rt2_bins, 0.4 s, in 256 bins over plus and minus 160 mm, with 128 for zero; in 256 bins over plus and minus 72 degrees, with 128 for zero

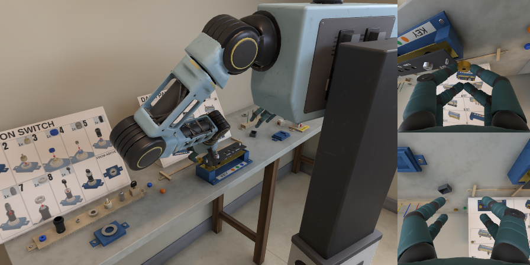R 481 -240 951, 53 14 -84, -26 97 0, 63, tips 18 -40 131, 19 40 131, -19 39 131, -19 -39 131. L 378 134 930, 61 -8 -79, 13 99 0, 17, tips 19 17 131, 19 -17 131, -19 -7 127, -19 7 127. Base. Camera -405 570 1454, 79 -44 -44, -48 -87 1

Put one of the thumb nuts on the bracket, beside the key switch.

0 128 127 128 128 128 128 111 128 128 128 128 128 128 128 128 128 128 128 128 134 111 125 128 128 129 248 128 132 129 128 122 130 128 123 131 128 133 131 128 128 128
